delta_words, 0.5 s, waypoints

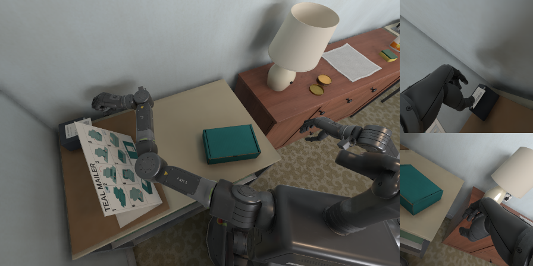R 478 664 379, -23 97 9, -39 -17 91, 23, tips 15 28 124, 21 65 125, 4 66 125, -12 66 121, -28 68 109. L -430 678 500, -71 67 -21, 70 69 -18, 22, tips 15 -21 124, 15 -72 125, 6 -44 75, -10 -40 66, -21 -39 60. Base. Camera 1629, 3 87 50, 100 -4 0

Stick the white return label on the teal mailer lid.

R close 1t500500499i500500500m500501500r500500500l500500500 L left 33 up 2 near 21 ccw 4 tipleft 2 open 1i500499500m500500500r500500500l499500500 B500500500
